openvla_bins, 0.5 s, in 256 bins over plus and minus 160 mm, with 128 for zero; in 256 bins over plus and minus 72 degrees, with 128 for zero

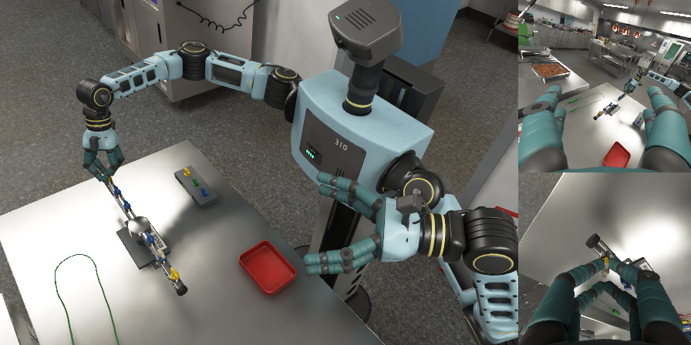R -417 3 1058, -6 89 45, 100 6 2, 1, tips 19 -6 131, 19 11 132, -19 6 130, -19 -5 130. L 90 73 571, -96 -8 27, 21 -83 52, 112, tips 19 66 131, 19 -66 131, -19 -66 131, -19 66 131. Base. Camera 1738, 6 -71 -70

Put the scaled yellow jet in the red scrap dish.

131 126 130 133 62 63 0 128 128 128 128 128 128 128 128 128 128 128 128 128 128 128 128 128 128 255 128 128 128 128 128 128 128 128 128 128 128 128 128 128 128
